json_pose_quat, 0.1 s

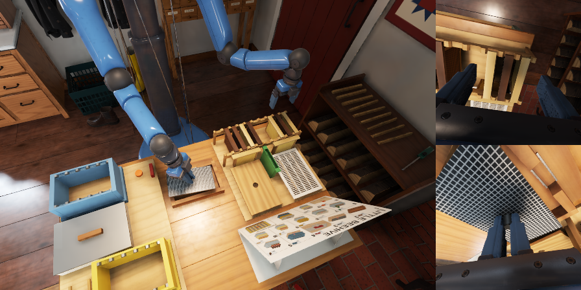R 618 -16 82, 26 31 -91, -77 63 0, 13. L 458 476 205, 0 0 -100, 0 100 0, 94. Base. Camera 1011 -79 921, -51 23 -83, 36 93 4
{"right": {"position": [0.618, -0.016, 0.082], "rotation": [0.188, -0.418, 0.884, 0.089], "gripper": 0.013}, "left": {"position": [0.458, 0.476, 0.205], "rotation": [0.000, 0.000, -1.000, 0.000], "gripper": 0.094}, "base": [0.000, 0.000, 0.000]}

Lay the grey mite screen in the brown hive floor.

{"right": {"position": [0.616, -0.003, 0.076], "rotation": [0.182, -0.459, 0.863, 0.102], "gripper": 0.000}}
